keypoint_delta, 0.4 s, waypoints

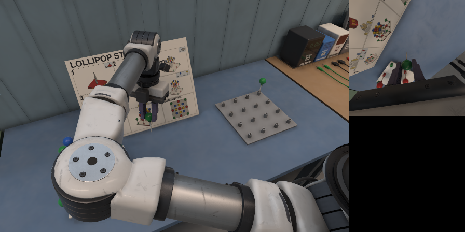R -86 486 472, -5 99 -14, 94 0 -34, 26. Base. Camera 636, -1 72 70, 100 2 0

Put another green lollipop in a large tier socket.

R408515470502499502491499500 B500500500
